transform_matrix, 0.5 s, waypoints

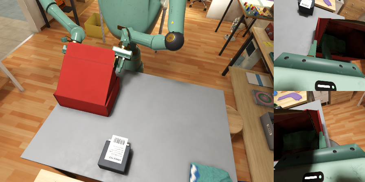R 433 -209 155, 81 10 -58, 12 -99 -1, 3. L 359 62 180, 81 3 -58, 9 -99 6, 19. Base. Camera 917 349 784, -60 -17 -79, -35 94 6
right matrix: 0.574 0.120 0.810 0.433 0.061 -0.993 0.103 -0.209 0.817 -0.009 -0.577 0.155; gripper: 0.003
left matrix: 0.578 0.086 0.811 0.359 0.102 -0.994 0.032 0.062 0.809 0.065 -0.584 0.180; gripper: 0.019
base: 0.000 0.000 0.000

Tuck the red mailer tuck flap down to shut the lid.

right matrix: 0.578 0.115 0.808 0.433 0.061 -0.993 0.098 -0.209 0.814 -0.008 -0.581 0.155; gripper: 0.004
left matrix: 0.630 -0.198 0.751 0.349 0.131 -0.926 -0.354 0.095 0.765 0.322 -0.558 0.188; gripper: 0.022
